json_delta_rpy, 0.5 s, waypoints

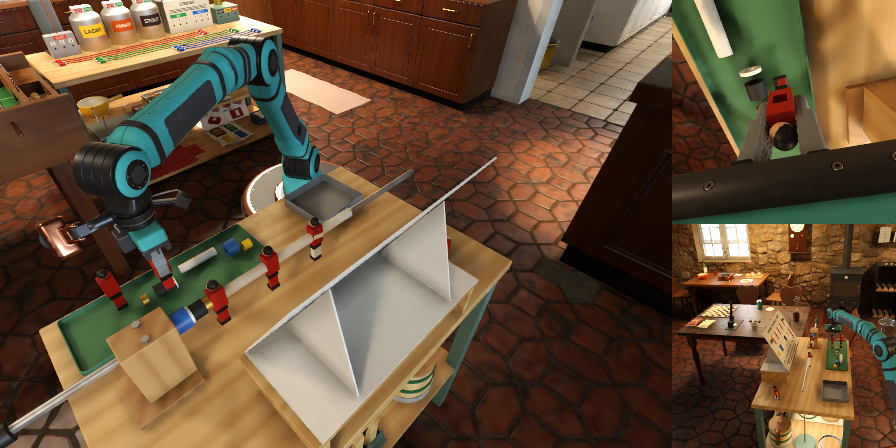R 909 -185 124, 0 1 -100, 70 72 0, 21. Base. Camera 1393 177 672, -75 -2 -66, -2 100 0

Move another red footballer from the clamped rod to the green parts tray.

{"arm": {"position": {"x": 57.1, "y": -71.8, "z": -34.4}, "rotation": {"roll": -0.3, "pitch": -0.2, "yaw": -0.1}, "grip": 0.11}, "base": {"forward": 0.0, "left": -0.1, "turn_left": 0.0}}
